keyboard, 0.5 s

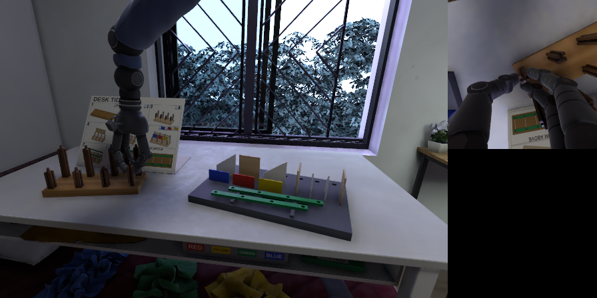R -281 281 679, -7 100 -1, -91 -6 41, 5, tips 0 -16 176, 15 17 178, -15 6 176. Base. Camera 367, 0 31 95, 100 -1 0

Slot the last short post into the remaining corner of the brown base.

> d1 f2 z2 thumb 0 -5 1 index 0 7 2 middle 0 2 0
